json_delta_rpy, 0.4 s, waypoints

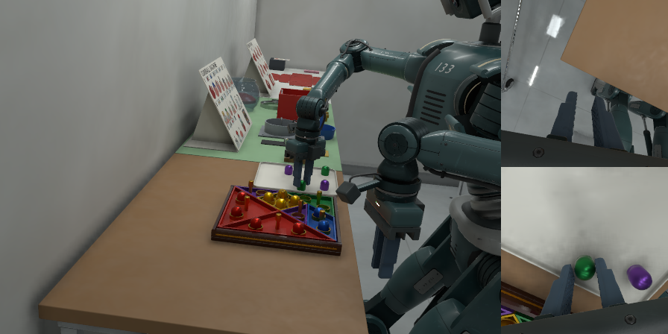R 374 -220 30, 0 0 -100, -72 -69 0, 27. L 244 395 122, 0 0 -100, 24 -97 0, 20. Base. Camera 401 1148 517, 8 -94 -32, -99 -11 8

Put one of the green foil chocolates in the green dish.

{"right": {"position": {"x": -0.3, "y": 1.0, "z": 10.4}, "rotation": {"roll": 0.0, "pitch": -0.1, "yaw": 0.0}, "grip": 0.20}, "left": {"position": {"x": -0.3, "y": 0.2, "z": -0.1}}, "base": {"forward": 0.1, "left": 0.0, "turn_left": 0.0}}
